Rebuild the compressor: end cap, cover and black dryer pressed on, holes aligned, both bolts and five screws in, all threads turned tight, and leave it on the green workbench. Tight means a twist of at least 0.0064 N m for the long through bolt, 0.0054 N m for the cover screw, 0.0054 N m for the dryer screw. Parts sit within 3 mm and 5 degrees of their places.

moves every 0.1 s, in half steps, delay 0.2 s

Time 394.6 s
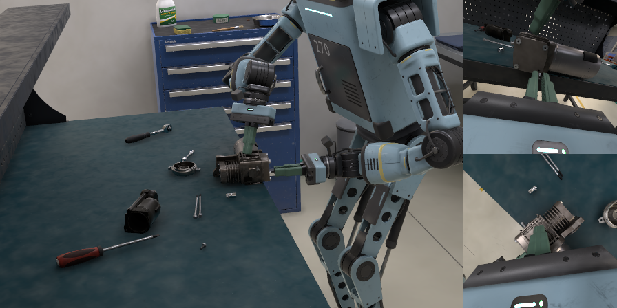C521 R503660669481590461409499542000e501631763 L522677679400501490490499600008e626648633

L488498497
L489498498
L490500497501502498500
L491500499
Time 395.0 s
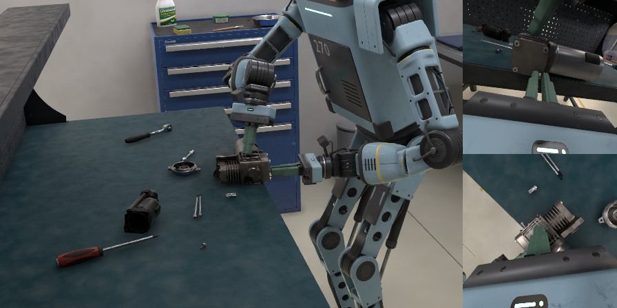C521 R503660669481590461409499542000e501631763 L520676679400501490490500600009e624648633

L498500499500500500500
hold
hold
hold
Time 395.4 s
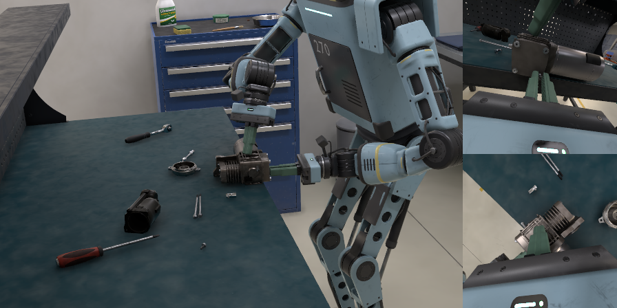C521 R503660669481590461409499542000e501631763 L519676679400501491491500600008e624648632

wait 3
L497502501478500498500
L496502500446500493500
L494500499426500491500
L494500499422502491500
L494500499422502491500
